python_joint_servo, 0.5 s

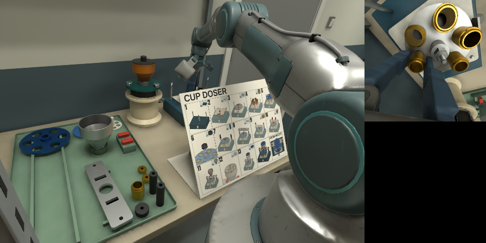R joints 23 73 36 6 69 -70, 758 -288 105, 8 8 -99, -70 71 0, 35. Torso joints 255. Base. Camera 1 275 483, 70 -50 -50, -54 -84 8
arm.servo_j([0.410, 1.279, 0.622, 0.113, 1.197, -1.228])
arm.gripper.move(0.035)
torso.move(0.255)
base.move(0.000, 0.000, 0.000)

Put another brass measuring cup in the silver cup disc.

arm.servo_j([0.411, 1.292, 0.620, 0.114, 1.186, -1.231])
arm.gripper.move(0.026)
